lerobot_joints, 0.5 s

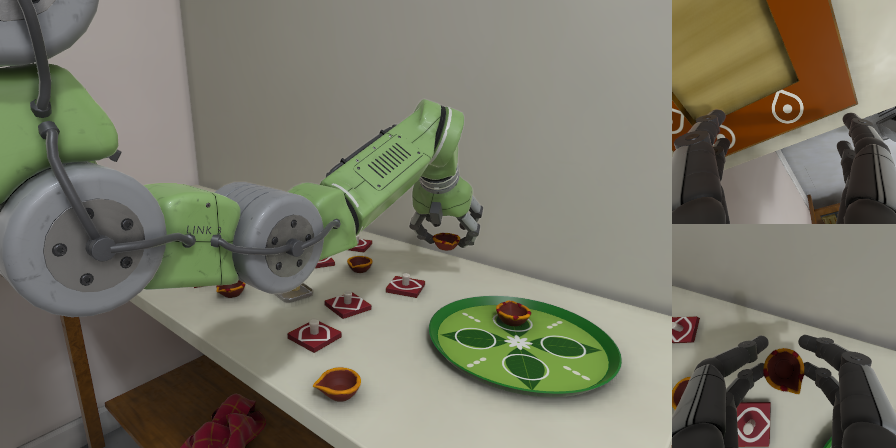R joints 10 9 53 48 38 -85 95, 727 -250 86, 64 11 -76, 18 -98 1, 33, tips 18 -25 147, 18 24 146, -18 28 147, -18 -28 148. L joints 39 10 63 39 127 141 142, 482 509 67, 4 0 -100, -58 -81 -3, 126, tips 18 74 147, 18 -74 147, -18 -74 147, -18 74 147. Torso joints 616. Base. Camera -45 -538 360, 78 54 -31, 56 -83 -1
{"right_j1.pos": 9.5, "right_j2.pos": 9.2, "right_j3.pos": 52.7, "right_j4.pos": 48.1, "right_j5.pos": 37.8, "right_j6.pos": -85.2, "right_j7.pos": 94.9, "right_grip.pos": 26, "right_thumb_x.pos": 18.4, "right_thumb_y.pos": -24.6, "right_thumb_z.pos": 146.6, "right_index_x.pos": 18.4, "right_index_y.pos": 24.2, "right_index_z.pos": 146.1, "right_middle_x.pos": -18.4, "right_middle_y.pos": 27.7, "right_middle_z.pos": 147.4, "right_ring_x.pos": -18.4, "right_ring_y.pos": -27.9, "right_ring_z.pos": 147.6, "left_j1.pos": 38.6, "left_j2.pos": 9.8, "left_j3.pos": 62.7, "left_j4.pos": 39.2, "left_j5.pos": 126.7, "left_j6.pos": 141.0, "left_j7.pos": 141.7, "left_grip.pos": 100, "left_thumb_x.pos": 18.4, "left_thumb_y.pos": 74.0, "left_thumb_z.pos": 146.6, "left_index_x.pos": 18.4, "left_index_y.pos": -74.1, "left_index_z.pos": 146.5, "left_middle_x.pos": -18.4, "left_middle_y.pos": -74.1, "left_middle_z.pos": 146.5, "left_ring_x.pos": -18.4, "left_ring_y.pos": 74.1, "left_ring_z.pos": 146.5, "t1.pos": 616.4, "forward.pos": 0.0, "left.pos": 0.0, "turn_left.pos": 0.0}

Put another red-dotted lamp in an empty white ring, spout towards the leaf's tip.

{"right_j1.pos": 20.2, "right_j2.pos": -10.4, "right_j3.pos": 64.7, "right_j4.pos": 61.6, "right_j5.pos": 42.9, "right_j6.pos": -93.5, "right_j7.pos": 96.9, "right_grip.pos": 27, "right_thumb_x.pos": 18.4, "right_thumb_y.pos": -25.1, "right_thumb_z.pos": 146.0, "right_index_x.pos": 18.4, "right_index_y.pos": 24.6, "right_index_z.pos": 146.2, "right_middle_x.pos": -18.4, "right_middle_y.pos": 19.1, "right_middle_z.pos": 145.5, "right_ring_x.pos": -18.4, "right_ring_y.pos": -18.9, "right_ring_z.pos": 145.3, "left_j1.pos": 38.5, "left_j2.pos": 9.9, "left_j3.pos": 62.5, "left_j4.pos": 39.2, "left_j5.pos": 126.8, "left_j6.pos": 140.9, "left_j7.pos": 141.8, "left_grip.pos": 100, "left_thumb_x.pos": 18.4, "left_thumb_y.pos": 74.0, "left_thumb_z.pos": 146.6, "left_index_x.pos": 18.4, "left_index_y.pos": -74.1, "left_index_z.pos": 146.5, "left_middle_x.pos": -18.4, "left_middle_y.pos": -74.1, "left_middle_z.pos": 146.5, "left_ring_x.pos": -18.4, "left_ring_y.pos": 74.1, "left_ring_z.pos": 146.5, "t1.pos": 616.3, "forward.pos": 0.1, "left.pos": 0.1, "turn_left.pos": 0.0}
